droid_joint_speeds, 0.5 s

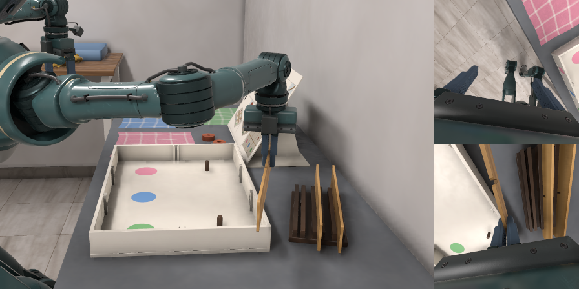R joints 120 74 -117 90 -83 91 -20, 443 -471 934, 1 -1 -100, 56 -83 2, 5. L joints 125 60 -100 123 -65 98 -117, 345 234 1025, 0 0 -100, 0 -100 0, 110. Torso joints 315. Base. Camera -395 -1098 1321, 69 65 -32, 69 -72 2

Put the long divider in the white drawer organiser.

[0.07, 0.03, 0.01, 0.77, 0.04, -0.05, 0.50, 1.00, 0.00, 0.00, 0.00, 0.00, 0.00, 0.00, 0.00, 0.00, 0.001, 0.000, 0.000, 0.000]
